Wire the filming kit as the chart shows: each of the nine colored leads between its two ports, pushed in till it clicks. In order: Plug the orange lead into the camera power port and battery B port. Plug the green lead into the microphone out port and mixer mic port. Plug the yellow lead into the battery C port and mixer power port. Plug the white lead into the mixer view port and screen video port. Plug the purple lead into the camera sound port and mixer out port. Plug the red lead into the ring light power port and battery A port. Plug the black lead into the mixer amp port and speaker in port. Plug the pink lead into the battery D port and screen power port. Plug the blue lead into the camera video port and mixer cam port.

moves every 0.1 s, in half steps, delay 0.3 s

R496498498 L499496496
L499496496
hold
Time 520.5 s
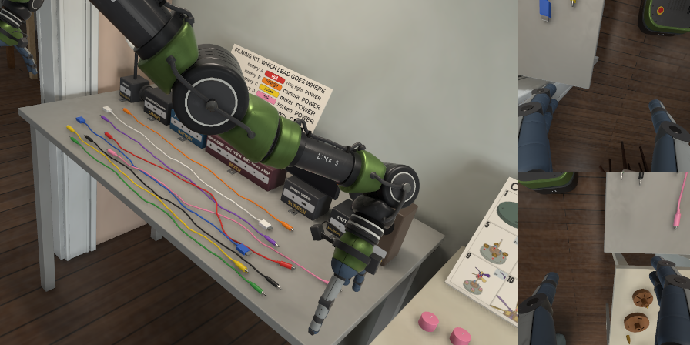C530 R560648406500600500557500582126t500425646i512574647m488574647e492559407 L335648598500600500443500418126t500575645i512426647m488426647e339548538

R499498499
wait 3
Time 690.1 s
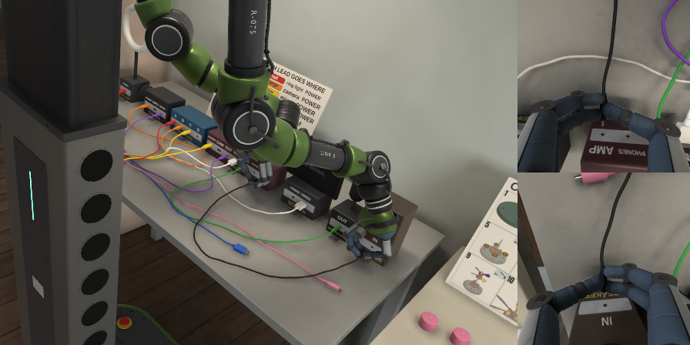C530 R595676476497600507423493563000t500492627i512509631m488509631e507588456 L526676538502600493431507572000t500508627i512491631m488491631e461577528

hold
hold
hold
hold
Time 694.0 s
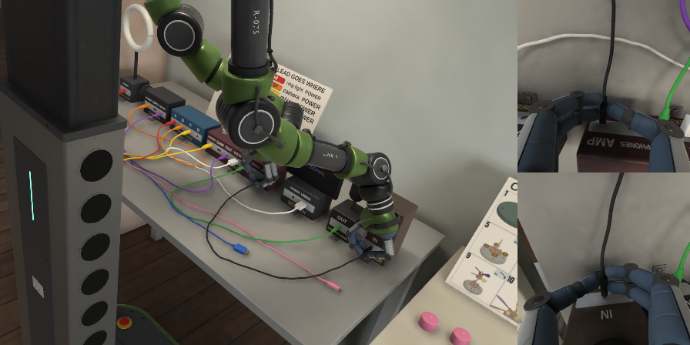C530 R598677480501599512424493565005t500488630i512510632m488511631e509588456 L530677542505600495428507569006t500513629i512490631m488489631e467574529

R503496505t500518487 L502496504t500484489i500513492m500514492
R506496508m500485491 L505496507
R511494515t500516488 L509494511
R516494519 L514494517
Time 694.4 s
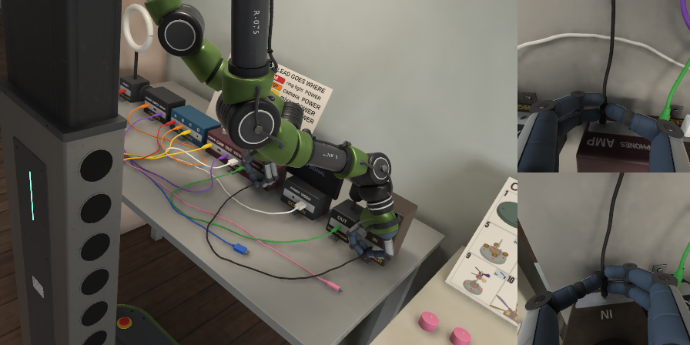C530 R598677480501599512424493565002t500491628i512509630m488510631e509588457 L530677542505600495428507569001t500509626i512491630m488490630e467574529

R519494524 L519494521t500487492
R522492526 L522494524
R523492525 L522492524
R517492520
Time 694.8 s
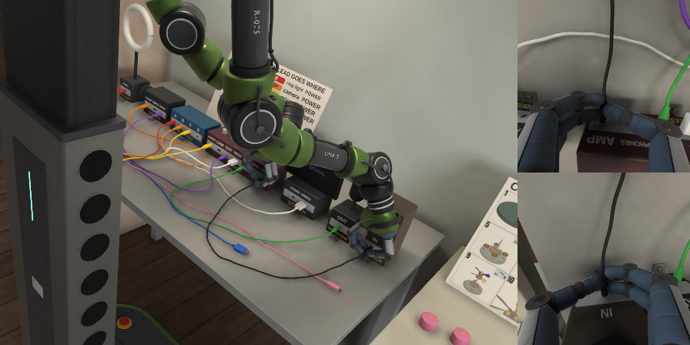C530 R598677481500599512425492565002t500491628i512509630m488510631e511588457 L530677543504600495428506569000t500508626i512491630m488490631e469573530

L517494517
R511494515 L514494514
R507496511 L511496512
R503498505 L506498505
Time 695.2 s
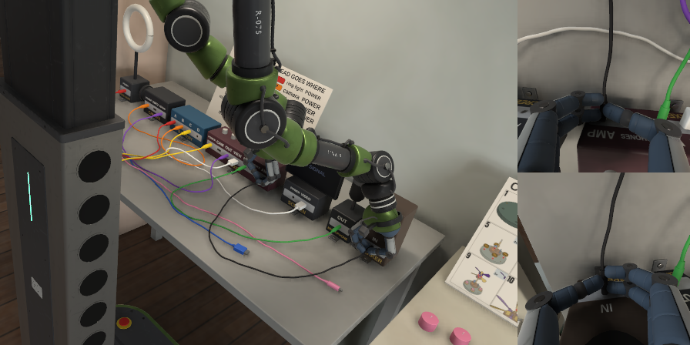C530 R600676482500599512425492565000t500492626i512509631m488509631e512587458 L531676544504600495428506569000t500508626i512491630m488490631e471572530

R499500502 L502500501
R494502498 L497502497
L497504497
hold
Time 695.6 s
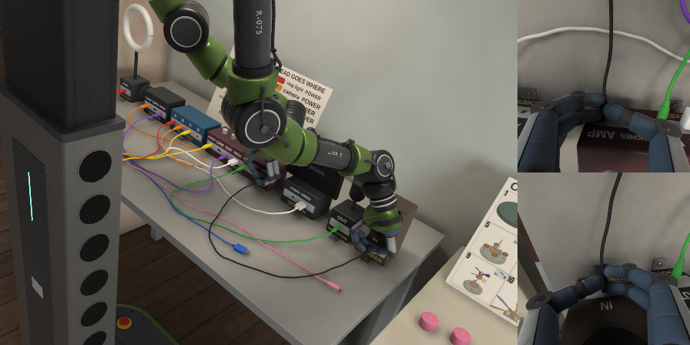C530 R600676482501599512424493565000t500492626i512509631m488509631e512588458 L531676544504600495428506569000t500508626i512491630m488491631e469573530

R494502500
hold
hold
R496502502t500512492i500488492m500488492 Lt500488492i500512492m500512492
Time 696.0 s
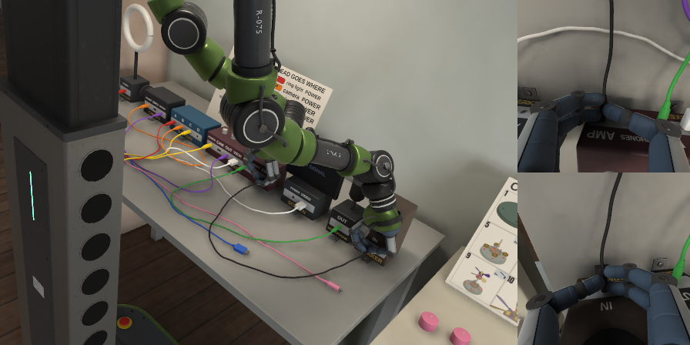C530 R600677482501599512424493565000t500492626i512509631m488509631e511588457 L531677543505600495428507569000t500508626i512491630m488490631e468573530

R497502503t500504497i500495496m500495496 L497502500t500496497i500505496m500505496
Rt500495502i500503499m500503499 Lt500505502i500496499m500497499
R499500502t500492503i500506500m500506500 L497500500t500509503i500493500m500494500
R499496502t500491504i500507501m500507501 L497496500t500510504i500492501m500494500
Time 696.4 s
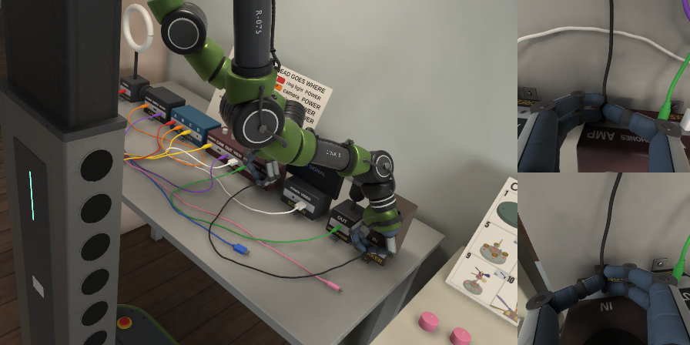C530 R600677482501599512424493565000t500492626i512509631m488509631e511588457 L531677543505600495428507569000t500508626i512491630m488491631e468573530

R497492500t500491503i500506501m500506501 L497490500t500509503m500495500
R496486499t500495501m500503500 L495480496t500504501m500497500
R494482495t500499500i500501500 L488472492t500501500i500499500m500499500
R491476492 L470462485t500499500
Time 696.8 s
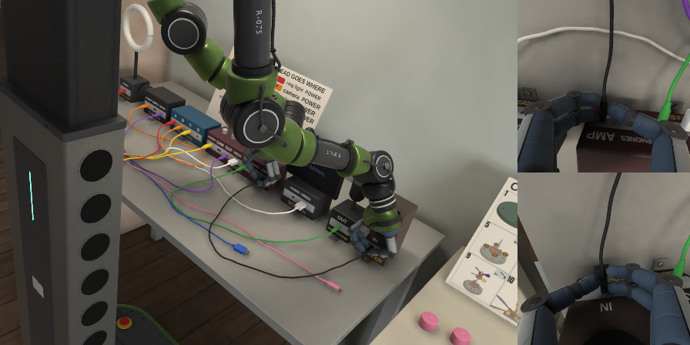C530 R600676482501599512424493565015t500483630i512515631m488515631e511588457 L531676544505600495428507569016t500517629i512484630m488484630e468574529

R488470487500502500500 L448456477500498500500
R483470483500512500500 L428462473500490500500
R480470480497524500500 L414474475500478500500
R478476476496536502500 L406488484499466502500
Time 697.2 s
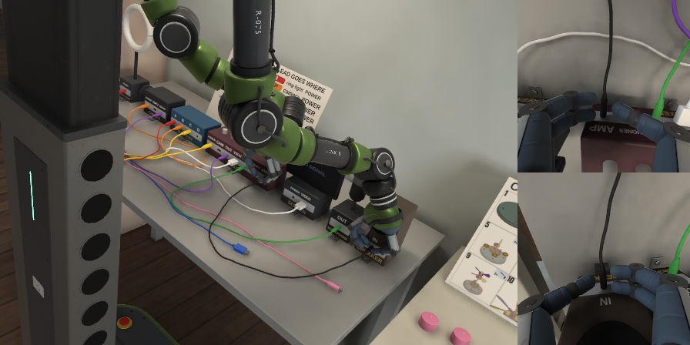C530 R599673481501599512424493565018t500482630i512517631m488517631e508588456 L527671542505600495428507569018t500518630i512483630m488483630e458579528

R477482475497544503500 L404494492499458502500
R476488472497548503500 L402498504497454500500
R475490471497550503500 L403500512498454496500
R473494470496550505500 L402502517498456493500
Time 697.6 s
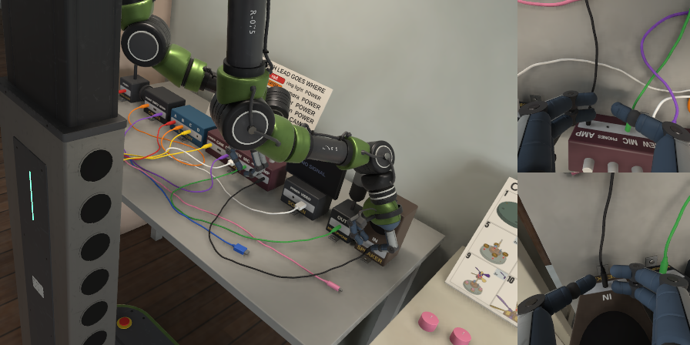C530 R596669478502599511434493575018t500482630i512517631m488517631e506588455 L515668538505600496419507559017t500518630i512483630m488483630e442585527

R472496468496550505500 L402502520498456490500
R472496468495548503500 L402502520498454490500
R472498468495548503500 L404500521498454493500
R472498468496550505500 L404500521498452496500
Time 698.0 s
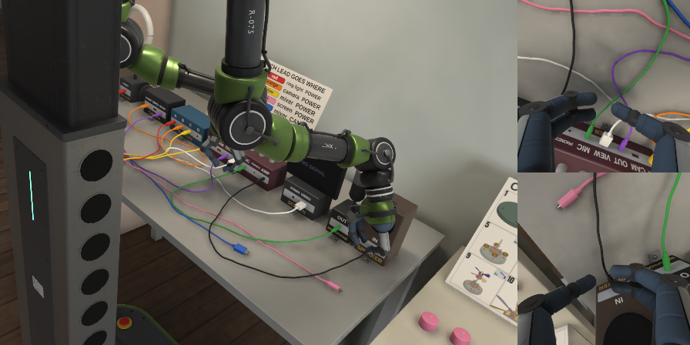C530 R592668472503600508462493592018t500482630i512517631m488517631e505588455 L497668541510599497406510532017t500518630i512483630m488483630e425588527

R470500470496550505500 L407502521500452497500
R472502471497550503500 L405502519498452499500
R472502471497550503500 L405502519500452500500
R470504470496550505500 L405502519499452502500
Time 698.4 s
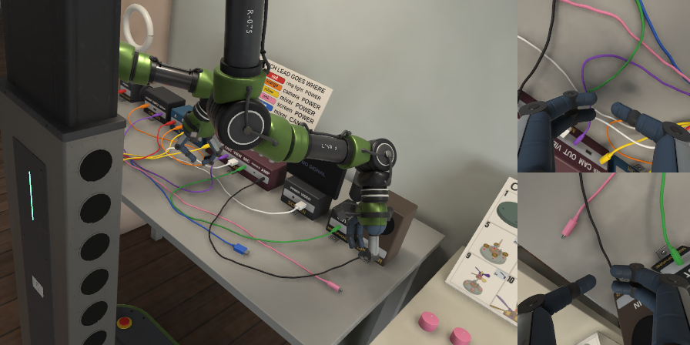C530 R587668467503600505491495599018t500482630i512517631m488517631e505588455 L481668545514599499401514505017t500518630i512483630m488483630e409588525

R472504471496550505500 L405502519499452504500
R475506474496548505500 L407502521499452504500
R478508476496548505500 L407500521499452504500
R484508481497544503500 L407502521498452506500
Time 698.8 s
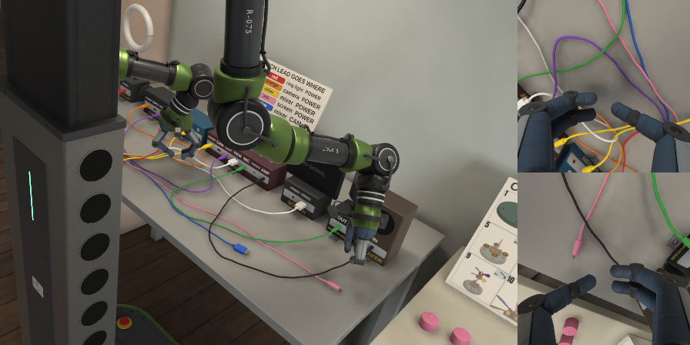C530 R583668463502600503517497599018t500482630i512517631m488517631e505588454 L467668548514599502403514480017t500518630i512483630m488483630e398587519

R489506488497538503500 L408502519498452506500
R494504492499526502500 L415504517499452507500
R495504493 L425504515499452507500
L444506510499456507500
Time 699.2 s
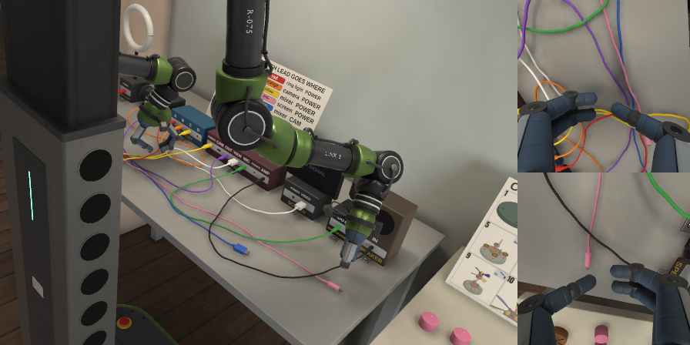C530 R580670459501600501543499590018t500482630i512517631m488517631e507588455 L451669551510599504412511454017t500518630i512483630m488483630e394584509

L461508506499464504500
L477508502500476503500
R497500500 L486508501
hold
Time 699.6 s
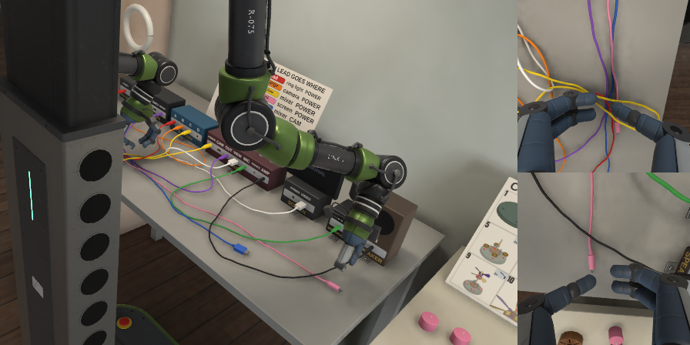C530 R579671458500600500550500586018t500482630i512517631m488517631e508588455 L440669554506600505427507432017t500518630i512483630m488483630e396583502

hold
L497500500500500500500
hold
hold
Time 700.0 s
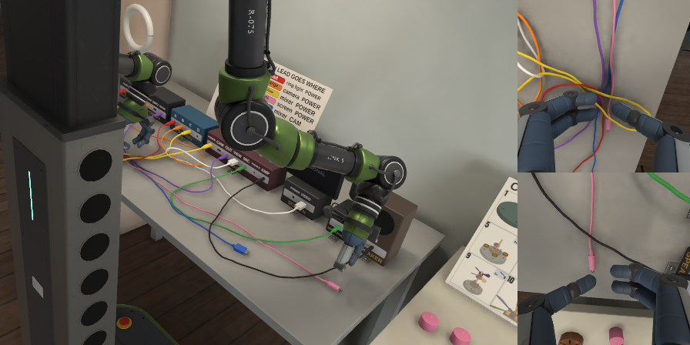C530 R579671458500600500550500586018t500482630i512517631m488517631e508588455 L437671554504600505433507426017t500518630i512483630m488483630e396583501

hold
hold
hold
L500500500
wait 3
B500501500
B498509500
B495524500
B492539500
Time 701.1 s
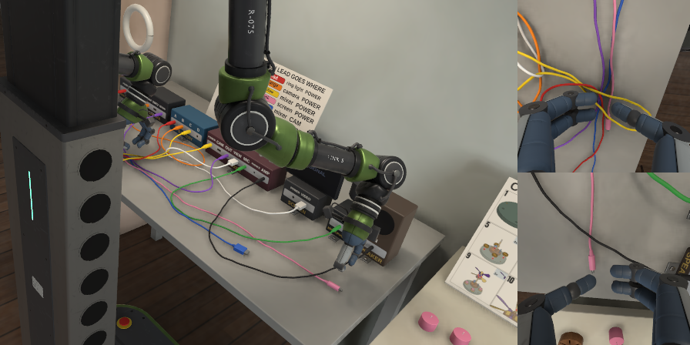C530 R579671458500600500550500587018t500482630i512517631m488517631e508588455 L437671554504600505433507426017t500518630i512483630m488483630e397583502

R488492505498500499500 B490545500
R488492505 B491542500
B494531500
B497514500
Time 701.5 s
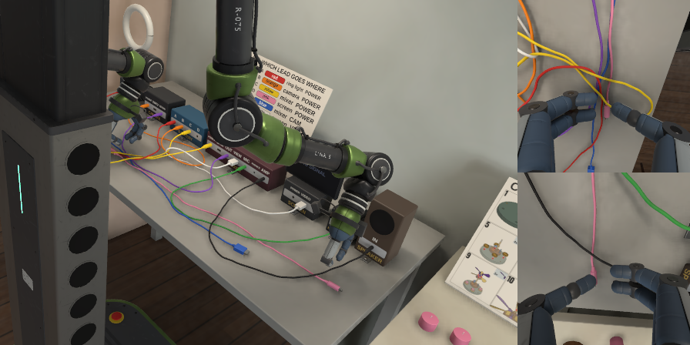C530 R567671465500600500550500586018t500482630i512517631m488517631e495588462 L426671561504600505433507426017t500518630i512483630m488483630e385583508

hold
L516496490
hold
hold
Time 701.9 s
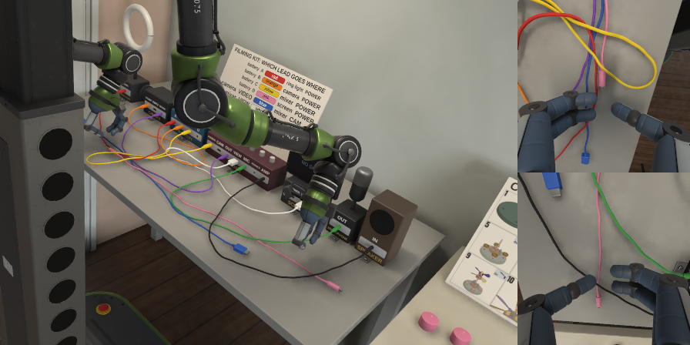C530 R559671469500600500550500586018t500482630i512517631m488517631e489588466 L418671566505600505433507426017t500518630i512483630m488483630e377583513

hold
hold
hold
hold
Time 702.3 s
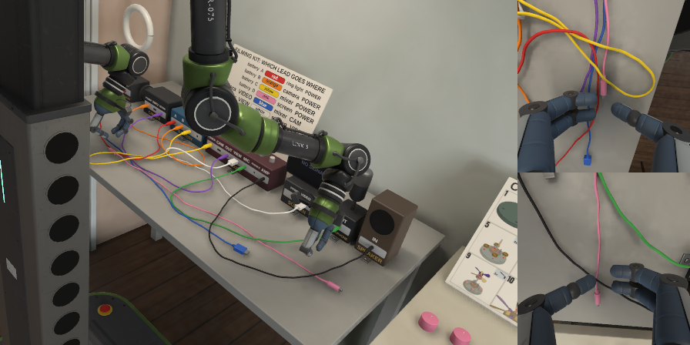C530 R560671469500600500550500586018t500482630i512517631m488517631e489588466 L418671565504600505433507426017t500518630i512483630m488483630e378583512

hold
hold
hold
hold
